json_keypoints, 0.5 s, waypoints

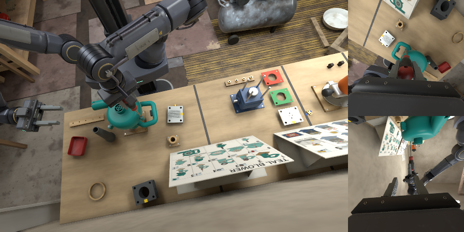R 405 -196 336, 18 98 -7, -98 18 -1, 45. L 419 79 341, 0 0 -100, 47 -88 0, 32. Base. Camera 714 242 888, -36 -3 -93, 19 98 -10
{"right": {"points": [383.1, -314.1, 344.1, 436.9, -202.2, 336.2, 372.8, -190.4, 335.7]}, "left": {"points": [418.8, 79.0, 461.3, 431.3, 56.3, 341.3, 406.9, 101.9, 341.3]}, "base": [0.0, 0.0, 0.000]}

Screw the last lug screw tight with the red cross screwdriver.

{"right": {"points": [383.6, -313.3, 344.8, 437.2, -201.5, 336.2, 373.0, -189.8, 335.6]}, "left": {"points": [420.9, 76.6, 459.8, 408.8, 59.6, 339.8, 433.5, 93.9, 339.9]}, "base": [0.2, 0.2, 0.000]}
